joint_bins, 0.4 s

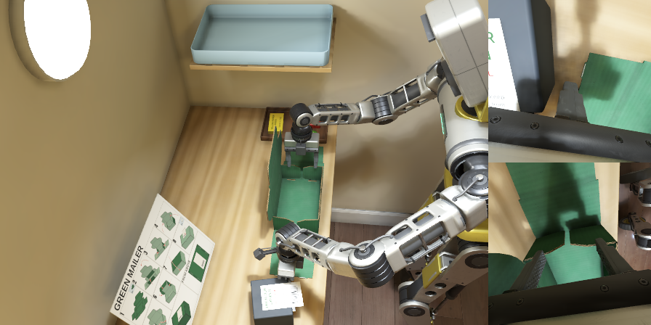R joints 36 15 -27 81 33 -106 117, 489 -160 87, 0 9 -100, -100 1 0, 79. L joints 74 36 -106 74 79 -60 42, 507 243 27, 7 4 -100, -2 -100 -5, 0. Torso joints 455. Base. Camera 374 1007 1421, 18 -65 -74, -98 -15 -11

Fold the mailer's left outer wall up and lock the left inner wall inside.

128 128 128 128 128 128 128 185 123 124 128 122 127 132 127 0 128 128 128 128
